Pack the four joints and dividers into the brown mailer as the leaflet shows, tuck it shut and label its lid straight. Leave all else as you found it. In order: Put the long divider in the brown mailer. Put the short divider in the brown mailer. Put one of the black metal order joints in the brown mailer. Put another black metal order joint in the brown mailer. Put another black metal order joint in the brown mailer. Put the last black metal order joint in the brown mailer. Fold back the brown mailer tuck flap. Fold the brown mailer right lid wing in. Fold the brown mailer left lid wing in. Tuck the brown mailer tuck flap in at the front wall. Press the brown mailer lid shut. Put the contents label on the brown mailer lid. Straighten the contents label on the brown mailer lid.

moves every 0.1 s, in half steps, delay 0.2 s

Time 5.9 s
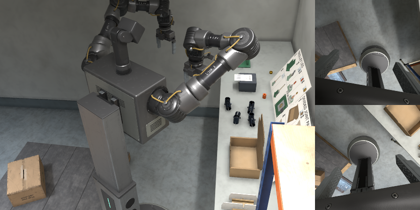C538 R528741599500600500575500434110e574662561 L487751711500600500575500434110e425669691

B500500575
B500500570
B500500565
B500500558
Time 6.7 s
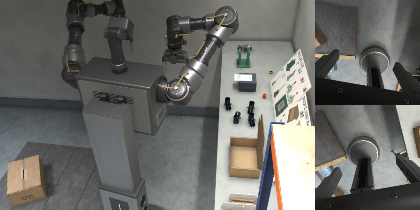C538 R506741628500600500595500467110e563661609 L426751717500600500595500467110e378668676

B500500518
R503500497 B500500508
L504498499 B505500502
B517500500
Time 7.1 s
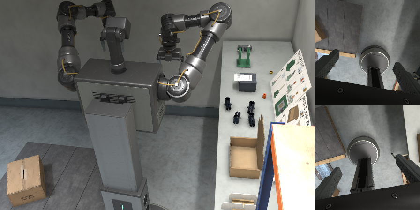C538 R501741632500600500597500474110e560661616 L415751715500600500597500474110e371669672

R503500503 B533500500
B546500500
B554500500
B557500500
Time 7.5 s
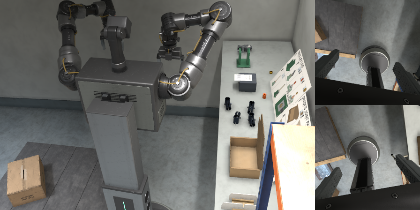C538 R504740641500600501597500474110e563661626 L418750724500600501597500474110e374668683

B553500500
B544500500
B531500500
B516500500
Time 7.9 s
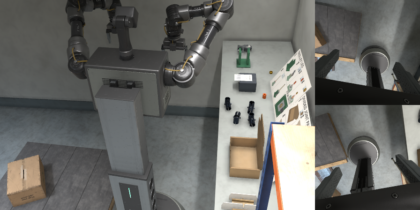C538 R509741664500600499597500474110e569662647 L423752746500600499597500474110e380669704

B504500498
B499500492
B499500484
B500500477
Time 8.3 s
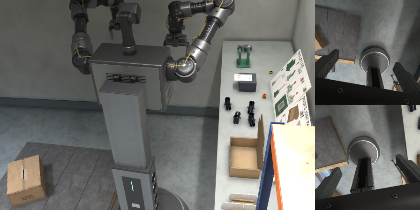C538 R511741667500600500596500474110e570662650 L425751751500600500596500474110e382669708

R505502503 L507502504 B500500470
B500500463
B500500456
R501498496 B500500449
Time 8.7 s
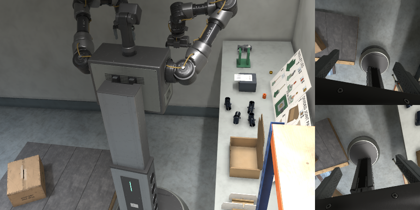C538 R516741663500600500595500467110e575661640 L436751752500600500595500467110e392669713

L501498496 B500500443
B500500439
B500500434
L502500501 B500500429
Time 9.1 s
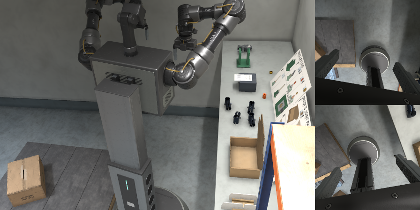C538 R526741653500600500589500454110e581661620 L460751752500600500589500454110e412669721

B500500424
B500500420
B500500417
R501500496 B500500414
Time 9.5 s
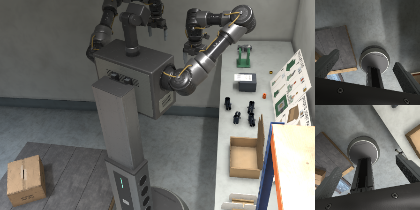C538 R537741637500600500577500437110e584661592 L493751748500600500577500437110e440669726

B500500412
R499500498 B500500411
B500500411
B500500411
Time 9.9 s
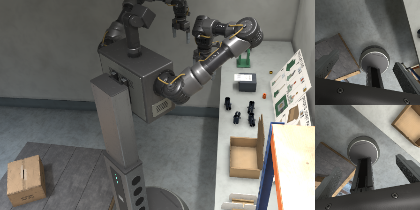C538 R545741614500600500560500420110e580662559 L530751732500600500560500420110e473669725

L499498498 B500500411
B500500411
B500500413
B500500414
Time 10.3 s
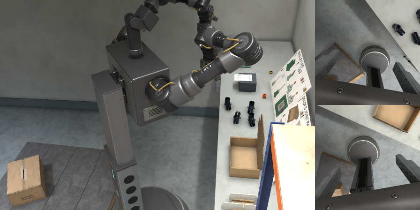C538 R547741586500600500535500406110e568662528 L567751704500600500535500406110e506669715

L498500501 B500500417
B500500421
B500500425
B500500429
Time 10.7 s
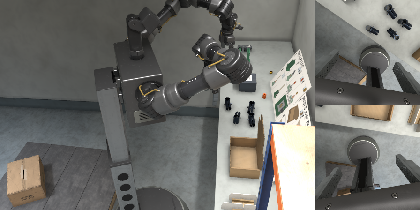C538 R544741566500600500514500401110e550662502 L588751677500600500514500401110e534669698

B500500435
L499500502 B500500439
R501500502 B500500445
B500500451
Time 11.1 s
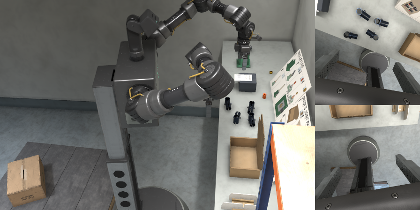C538 R537741548500600500494500400110e531662485 L602751649500600500494500400110e553669680

B500500457
L499500502 B500500464
L499500504 B500500471
B500500478
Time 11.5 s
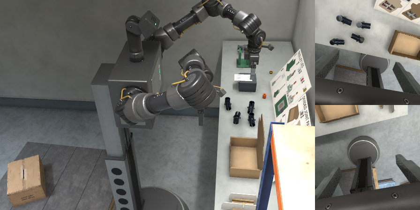C538 R531741537500600500481500402110e517662476 L608751628500600500481500402110e563669667

B500500486
R501498504 L499500504 B500500493
hold
hold
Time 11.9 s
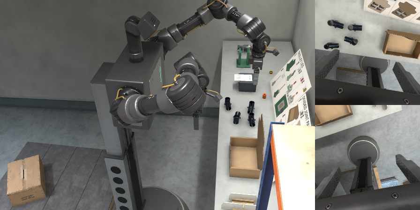C538 R527741532500600500475500403110e511662473 L610751619500600500475500403110e566669662

hold
hold
hold
R509516489501518498460e493496498
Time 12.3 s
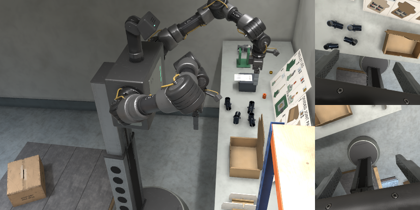C538 R528741533500600500475500403110e511661473 L610751620500600500475500403110e566669663

R521532480501538496460e486490495
R533552468502560493460e489500491
R541562462502574491500e505524482
R544570457502582491460e518544476
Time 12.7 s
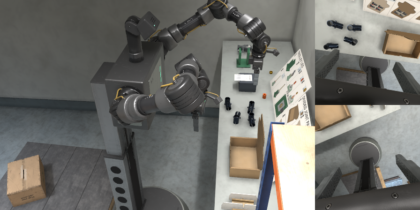C538 R531746530502600500455501410094e510661472 L610751620500600500475500403110e566669663

R547574454503586489460e522554475
R547572454505584488464
R547572454507584488500
R546570456508584490500
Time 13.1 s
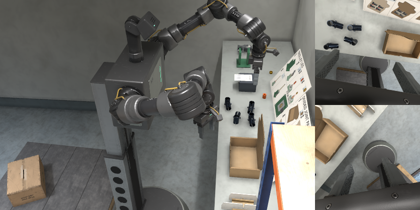C538 R539758522508600500420506441044e513670468 L610751619500600500475500403110e566669663

R546572454509586489500
R546572454509584487500e510560476
R547574454509584487500e508560477
R548572456511584489500e504558476
